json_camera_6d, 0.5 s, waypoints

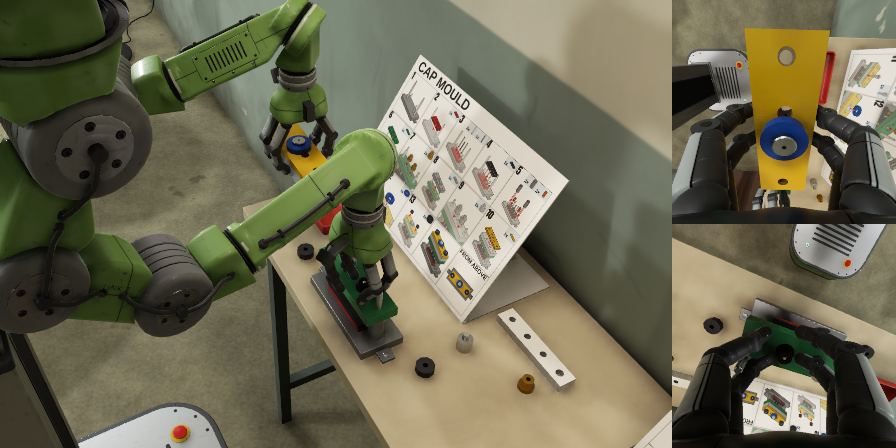R 34 97 1082, -2 73 68, -77 -45 45, 25, tips 18 -20 147, 18 20 146, -18 20 146, -18 -20 146. L -65 -119 1202, -2 73 68, 89 -30 35, 49, tips 18 33 146, 18 -32 146, -18 -32 146, -18 33 146. Base. Camera 920, 2 -73 -68
{"right": {"position": [0.034, 0.097, 1.082], "rotation": [-0.637, 0.518, -0.571, -0.771, -0.447, 0.454], "gripper": 0.025, "thumb": [0.018, -0.020, 0.147], "index": [0.018, 0.020, 0.146], "middle": [-0.018, 0.020, 0.146], "ring": [-0.018, -0.020, 0.146]}, "left": {"position": [-0.065, -0.119, 1.202], "rotation": [-0.456, -0.617, 0.641, 0.890, -0.297, 0.347], "gripper": 0.049, "thumb": [0.018, 0.033, 0.146], "index": [0.018, -0.032, 0.146], "middle": [-0.018, -0.032, 0.146], "ring": [-0.018, 0.033, 0.146]}, "base": [0.000, 0.000, 0.000]}

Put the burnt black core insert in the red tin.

{"right": {"position": [0.034, 0.102, 1.086], "rotation": [-0.637, 0.521, -0.568, -0.771, -0.447, 0.455], "gripper": 0.010, "thumb": [0.018, -0.012, 0.147], "index": [0.018, 0.012, 0.147], "middle": [-0.018, 0.014, 0.146], "ring": [-0.018, -0.014, 0.146]}, "left": {"position": [-0.065, -0.121, 1.200], "rotation": [-0.456, -0.618, 0.641, 0.890, -0.298, 0.346], "gripper": 0.034, "thumb": [0.018, -0.003, 0.132], "index": [0.018, 0.016, 0.122], "middle": [-0.018, 0.016, 0.122], "ring": [-0.018, -0.016, 0.123]}, "base": [0.000, 0.000, 0.000]}
